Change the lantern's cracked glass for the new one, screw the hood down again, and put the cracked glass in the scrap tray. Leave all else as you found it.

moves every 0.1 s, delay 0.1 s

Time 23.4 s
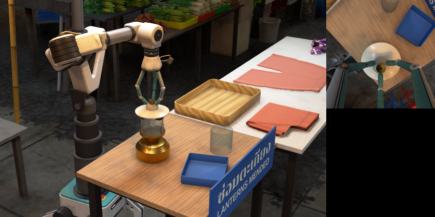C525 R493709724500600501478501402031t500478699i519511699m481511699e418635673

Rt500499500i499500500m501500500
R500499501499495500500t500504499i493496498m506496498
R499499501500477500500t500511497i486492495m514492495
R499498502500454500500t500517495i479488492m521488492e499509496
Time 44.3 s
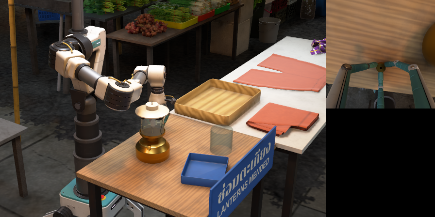C525 R499770775500600500418500443022t500484698i515510698m485509699e462688692

Rt500511496i484490494m517490494
hold
Rt500508498i488493496m512493496
R499503500t500503500i496498499m504498499
R499502500t500499500i501500500m499500500
R499501500t500499500i501501500m499501500
R499497501t500498500i501501500m499501500
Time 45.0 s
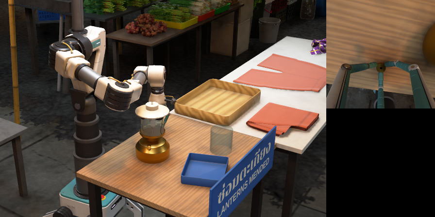C525 R499771775500600500418500443025t500482698i517510698m484510699e462688692

R499485501500502500500t500498500i502501500m498501500
R499471501500504500500t500494500i505503500m495503500
R499454500500506500500t500488501i510505501m490505501
R499441499500506500500t500483501i514507501m486507501
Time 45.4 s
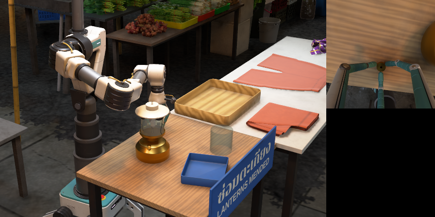C525 R499766775500600500416500445034t500477698i521513699m480513699e462685691

R499431497500507500500t500482501i515508501m485508501e499456494
R499426494499507500500
R499425490499507500500
R498425486499507501500
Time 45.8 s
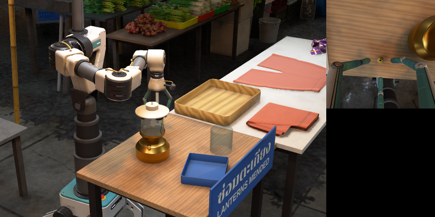C525 R498745773501600500412501452071t500458700i537521700m464521700e461671689

R497426481500506501500t500499500
R497428476500506501500
R496431469500506500500
R496434463500507500500m499500500e467465481
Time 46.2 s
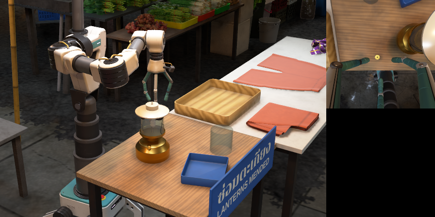C525 R498722766500600500409500458073t500457700i537521700m463521700e455658685

R495440456500507500500
R495446449500507501500
R494456442499507501500e455485476
R494466437499507501500e448482476
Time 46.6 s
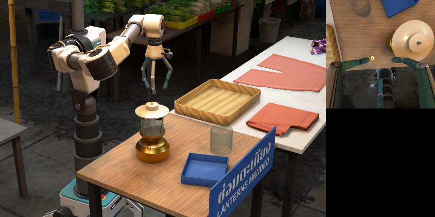C525 R496704752500600501406501465073t500457700i537521700m463521700e443650678

R493481435499507500500e447491476
R493494438500507500500e450500478
R495509450500507500500
R497518464499506500500
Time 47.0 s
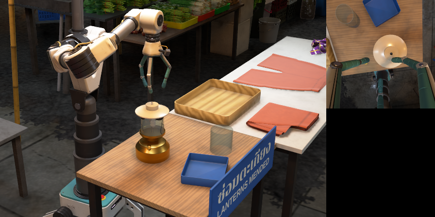C525 R494698732500600501404500472073t500457700i537521700m463521700e427648671

R498516480499504500500
R499510492
R499503499
hold
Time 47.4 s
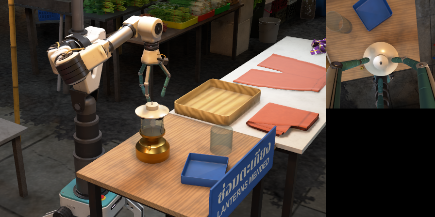C525 R493703724500600500403500477073t500457700i537521700m463521700e423651669

hold
hold
R500510502
R500522502
R500530502
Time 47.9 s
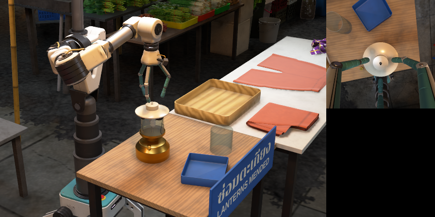C525 R493704724500600500403500477073t500457700i537521700m463521700e424653669

R499529501
R499519501
R499510501
hold
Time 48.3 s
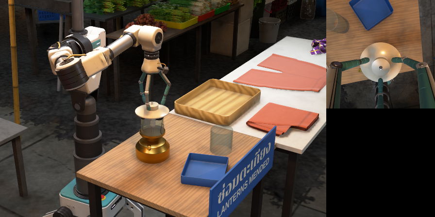C525 R493713724500600500403500477073t500457700i537521700m463521700e423657668

hold
R500499502
hold
Rt500503500i497499500m503499500
Rt500508500i493496500m508496500
Rt500512500i489494500m511494500
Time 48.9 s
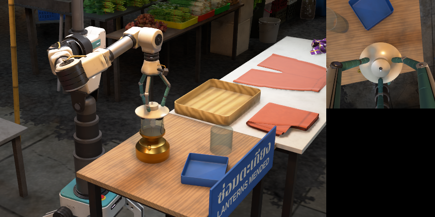C525 R493713724500600500403500477070t500458700i536521700m464521700e423657668

Rt500512500i489494500m511494500
Rt500504499i495497499m505497499
Rt500508498i488493497m512493497
Rt500516495i479488493m521488493
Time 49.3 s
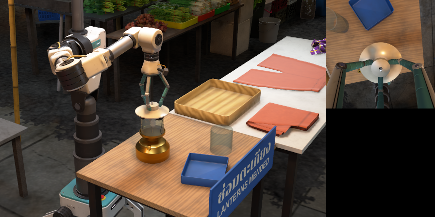C525 R493713724500600500403500477050t500468699i527516700m473516700e423657668

Rt500519495i475486492m525486492
R499498502500501500500i476486492
R499494502500502500500
R500488502500504500500
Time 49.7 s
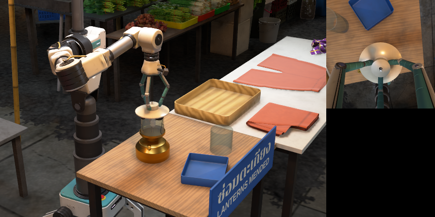C525 R493713724500600500403500477047t500470698i526516699m474515699e423657668

R500480501500506500500
R500472501500507500500
R499462501500507500500e497480503
R499456498500507500500
